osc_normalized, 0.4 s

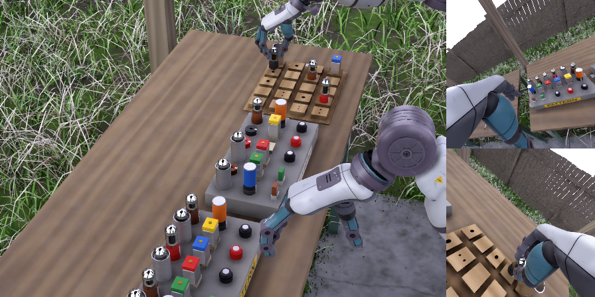R 782 -581 76, 0 0 -100, 100 -7 0, 18, tips 22 39 152, 34 76 154, 9 79 154. L 799 495 308, 0 0 -100, -100 0 0, 119, tips 22 14 152, 30 -130 154, 6 -130 154. Base. Camera 935 1224 1062, 1 -79 -61, -100 0 -2

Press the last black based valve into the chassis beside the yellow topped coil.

[0.071, 0.307, 0.398, 0.011, 0.002, -0.133, 0.94, -0.007, -0.032, 0.019, 0.001, 0.020, 0.016, -0.002, 0.019, 0.013, 0.000, 0.000, 0.000, 0.000, 0.000, 0.000, -1.00, 0.000, 0.000, 0.000, 0.000, 0.000, 0.000, 0.000, 0.000, 0.000, 0.000, 0.000, 0.000]
